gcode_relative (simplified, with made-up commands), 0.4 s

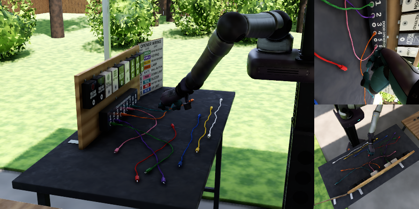R 480 13 80, 6 -65 -76, 99 15 -4, 5, tips 17 33 106, 18 61 108, 6 43 74, -10 40 66, -21 39 59. Base. Camera 82 1642 645, 26 -92 -31, -96 -27 0

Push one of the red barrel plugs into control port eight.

G91 G1 X-6.2 Y2.2 Z-35.5 A-7.0 B-2.8 C11.2 S4.7
